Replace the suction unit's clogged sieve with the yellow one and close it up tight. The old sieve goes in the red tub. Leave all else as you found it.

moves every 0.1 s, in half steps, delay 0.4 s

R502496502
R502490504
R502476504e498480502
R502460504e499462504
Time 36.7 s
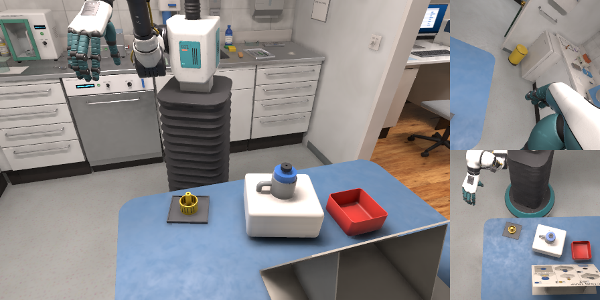C533 R431551411500600500488500401096t515488623i521606624m504606625r487607622l472604602e440567479

R502442504e499444506
R504436503e499438504
R504446501e499446504
R502454500e499454504
R502454500e499454504
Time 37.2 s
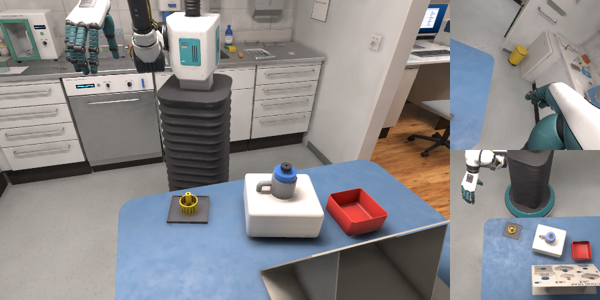C533 R431544411500600500488500401096t515488623i521606624m504606625r487607622l472604602e439560480

R502454502e500456502
R504462501e500462502
R502476502e502476502
hold
hold
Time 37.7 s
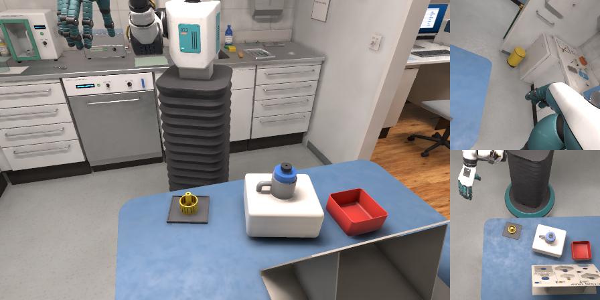C533 R431533411500600500488500401096t515488623i521606624m504606625r487607622l472604602e439549480

hold
hold
hold
hold
Ri499500500m500493500r500499500
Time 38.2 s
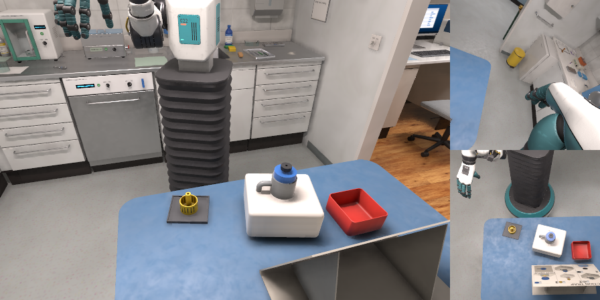C533 R431530410500600500488500401096t515488623i521606624m504606625r487607622l472604602e439544481

Ri497500500m500467494r500480501l501492504
Ri495500500m501445473r501448487l503463506
Ri495500500m502449457r502437457l507439486
Rm502472461r502458447l506447460
Rr502486461l505473456
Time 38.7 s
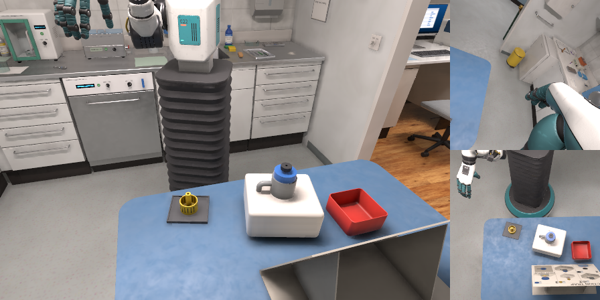C533 R431530410500600500488500401096t515488623i520606624m504594625r487602622l472603603e439544481

Rm500497492r501499487l501496474
R504496503m500500494r500500498l500500491
Rr500500498
Rr500501497l500500498
Rr500500498l500500498
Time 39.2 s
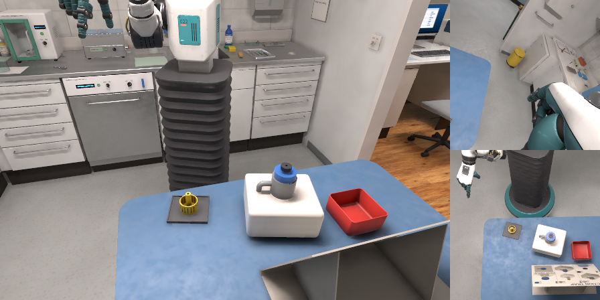C533 R431530410500600500488500401072t515488623i515605624m506544579r490540570l479538567e439544481

R500496502500502500500t500505502i500490502r500500498l500501497
R485502496496510499500t500512502i500483502r500500499
R466508490493520495500t500511501i500484501
R441524481489534491500t500512500i500489500
R422534474487544490500t500509500i500496500
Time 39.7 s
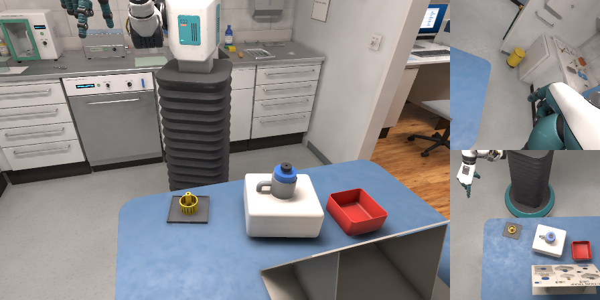C533 R431530411500600500488500401072t515488623i515605624m506544574r490540567l479539561e439544481

R407546468485552490500t500511500i500495500
R403550468484556488500t500504500i500495500
R400558479482558488500t501519499i502479498m500500498r500500498l500500498
R402562493482558488500t500503500i500499500m500499500r499500500l500499500
R405566512482556488500t501515498i501488498m500500499r500500499l500500499
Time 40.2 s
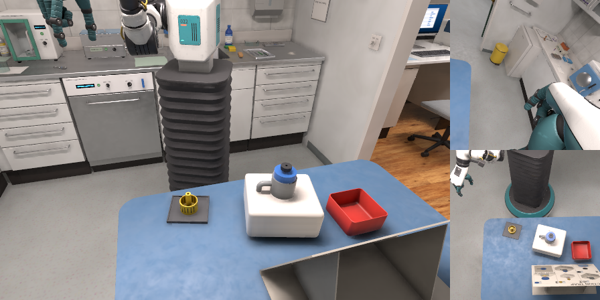C533 R416536405506599490460493409043t515507625i515585626m506544574r490540566l479539560e433551480

R411570530482554488500t499494500i499510501m500500501r500500501l501500501
R420574549482550488500i499507500
R427574562484548488500
R437572575487544490500
R444570582487540490500
